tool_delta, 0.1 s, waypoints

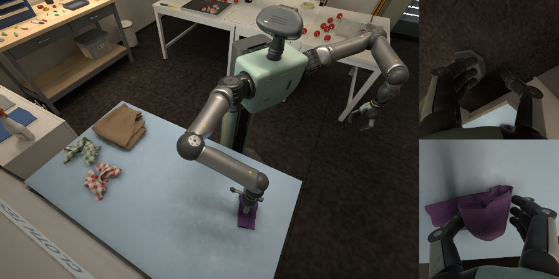R 191 988 349, 3 99 12, 29 -13 95, 80, tips 0 -50 145, 23 48 147, 0 47 147, -23 48 147. L 830 829 731, 0 100 0, 27 0 -96, 43, tips 0 31 145, 23 -30 146, 0 -30 147, -23 -30 147. Base. Camera 1824, 0 80 60, 100 0 0

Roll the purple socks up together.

R500497500501500500501t500500500i500500500m500500500r500500500 L500500500500500500501t500501499i500500500m500500499r500500499 B500500500
